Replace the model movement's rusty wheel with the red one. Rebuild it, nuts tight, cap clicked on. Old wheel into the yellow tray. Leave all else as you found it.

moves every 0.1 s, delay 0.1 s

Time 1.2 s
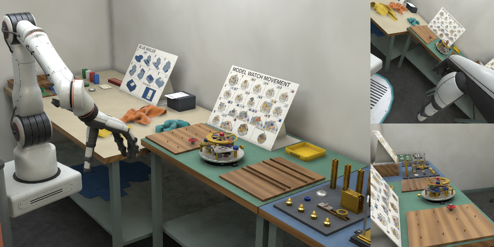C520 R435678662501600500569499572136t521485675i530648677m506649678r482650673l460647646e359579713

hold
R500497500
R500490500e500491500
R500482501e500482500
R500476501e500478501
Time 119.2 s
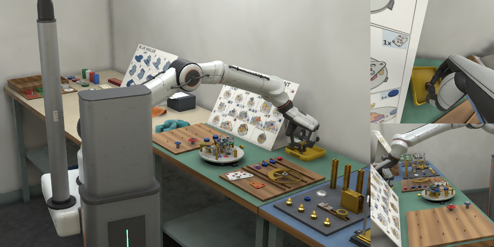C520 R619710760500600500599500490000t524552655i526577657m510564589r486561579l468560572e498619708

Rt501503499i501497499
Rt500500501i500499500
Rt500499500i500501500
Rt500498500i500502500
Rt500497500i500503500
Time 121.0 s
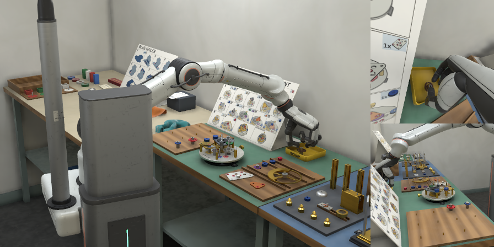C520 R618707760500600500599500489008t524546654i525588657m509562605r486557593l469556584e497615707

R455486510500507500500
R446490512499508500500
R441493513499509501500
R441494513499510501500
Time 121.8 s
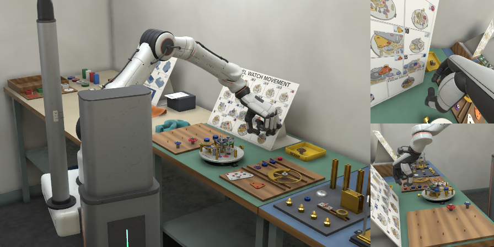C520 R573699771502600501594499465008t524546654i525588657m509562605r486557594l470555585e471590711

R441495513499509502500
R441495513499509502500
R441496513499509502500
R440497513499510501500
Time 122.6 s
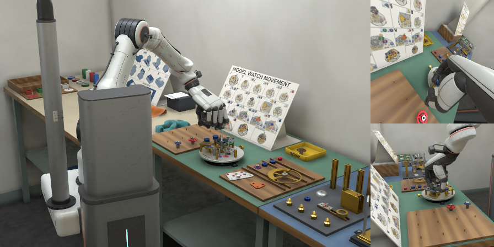C520 R522697783502600500580499441008t524546654i525588657m509562605r486557594l470555585e451584717

R462510508499506502500
R479515504
R492514500500501502500
R498507499
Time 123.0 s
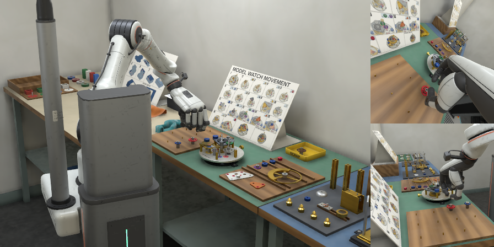C520 R508703787501600499576499435008t524546654i525588657m509562605r486557594l470555585e448587721

hold
R500499499500500500500
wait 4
R500499498
hold
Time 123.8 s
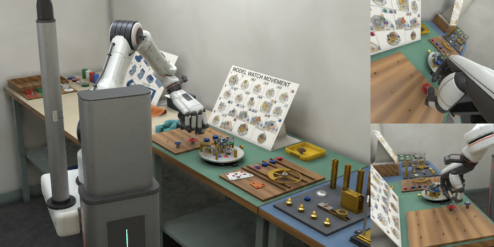C520 R508704787500600500576500435008t524546654i525588657m509562605r486557594l470555585e448587721

hold
hold
R499505499
R499511499
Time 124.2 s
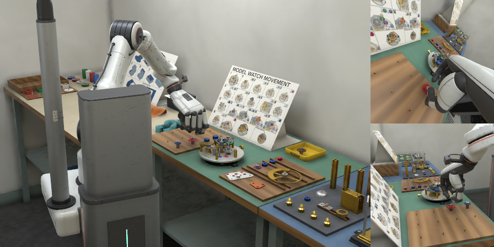C520 R508704786500600500576500435008t524546654i525588657m509562605r486557594l470555585e448587721

R499514499501500501500
R499513499
R499507498500500500500
hold
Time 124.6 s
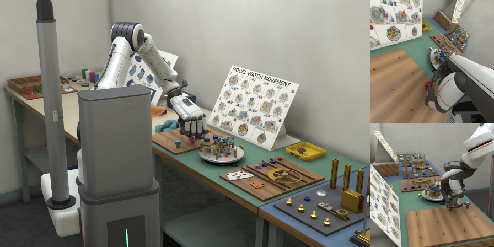C520 R508710786500600500576500435008t524546654i525588657m509562605r486557594l470555585e449589723

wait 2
Rt500502500i500497500
Rt500505500i500495500
hold
Ri501495500
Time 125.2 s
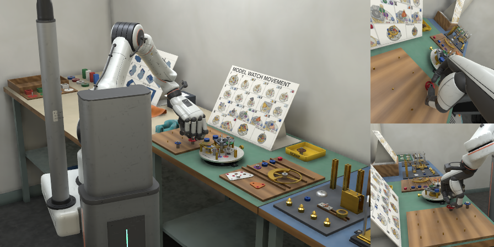C520 R508710786500600500576500435003t524549654i525585657m509562605r486557594l470555585e449589723

Rt500502500i501495500
Rt500502500i501495500
Rt500503500i500495500
Rt500499500i500495500
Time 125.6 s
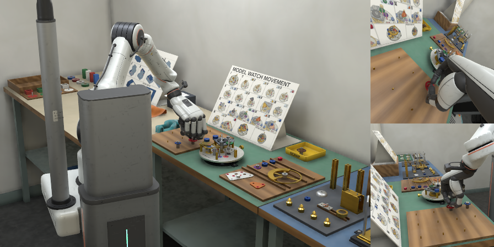C520 R508710786500600500576500435000t524551655i526580657m509562605r486557594l470555585e449589723

Rt500502499i500497498m500500499r500500499l500500499
Rt501503498i501497497m500500497r500500497l500501497
Rt501506498i501496498m500500496r500500496
R500499499m500500496r500500496l500501497
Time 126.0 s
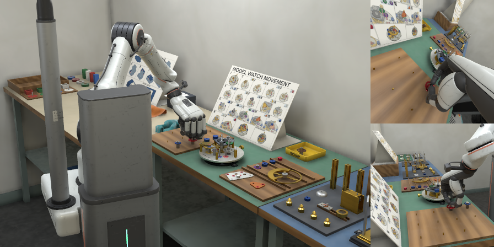C520 R508710786500600500576500435000t524551654i526577656m509562603r486557592l470556583e449589723

R500498500m500500496r500501497l500500497
R500497500t501506498i501496498m500500496r500501497l500501497
R499495499t501507497i501495497m500500496r499501497l500501497
R499488499
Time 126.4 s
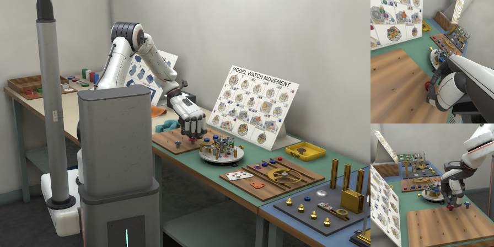C520 R508709786500600500576500435000t524552655i527577657m509562598r486558588l469557579e449588722

R500479498t501508496i501493496m500501497r499501497l501500498
R505467492
R511461483t501509496i501492496m500501497r500501497l501501498
R519462471
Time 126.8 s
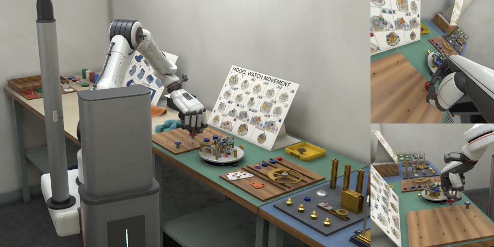C520 R509698784500600500576500435000t524552655i526577657m509563595r485559585l470557577e448583716

R526467462t501510495i501491495m500500497r500501497l500501498
R530473456
R532476454t502511494i502490494m500501498r500502497l500500498
R532479453
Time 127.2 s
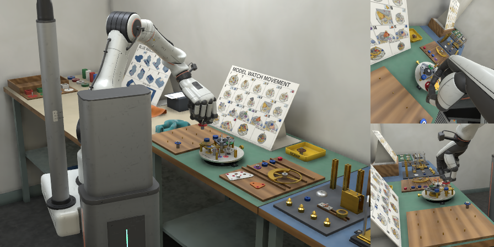C520 R521685768499600501576501435000t524552655i526578657m509563592r486559582l469559575e448575701

R532483452t502512494i502489494m500501498l500501498
R532494453
R530507455
R520521470
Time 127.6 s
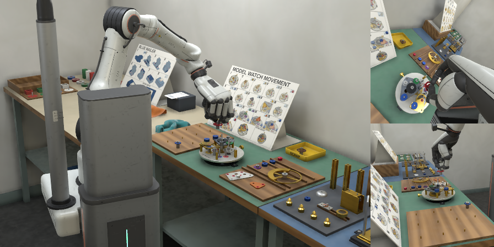C520 R535680747499600501576502435000t524552655i526577657m509564590r486561580l468559573e449571691

R509530485
R502529495
R500523499
R499512500
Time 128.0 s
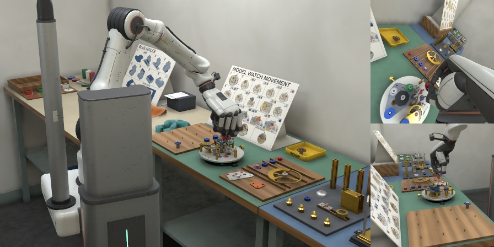C520 R539691741499600500576501435000t524552655i526577657m509564590r486561580l468560573e452573693

Rt502510495i502491495m500500499r499501499
Rt502511495i502490495
R499499500t501508496i501493496
Rr500500499
